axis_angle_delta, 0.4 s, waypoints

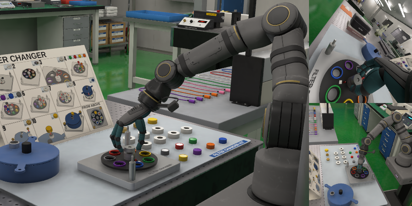R 476 33 77, -1 -1 -100, 60 80 -1, 36, tips 12 15 104, 20 63 105, 6 63 105. Base. Camera -357 995 537, 60 -76 -26, -78 -63 4

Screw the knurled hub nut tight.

position: 0.0 -0.1 -0.2; rotation: 0.01 -0.02 1.00 9.0; gripper: 3.6; thumb: 0.0 0.0 0.0; middle: -0.1 0.0 0.0
base: 0.0 0.1 0.0
